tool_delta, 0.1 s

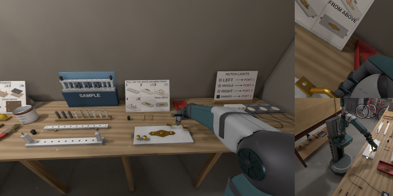R 217 516 512, -8 100 1, 19 0 98, 5, tips 15 34 125, 20 54 126, 5 54 126. Base. Head 12 31. Camera 1451, 0 52 86, 100 0 0

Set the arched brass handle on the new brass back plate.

R504498500500500498495t501514496i499491497m500495498 B500500500 E500501
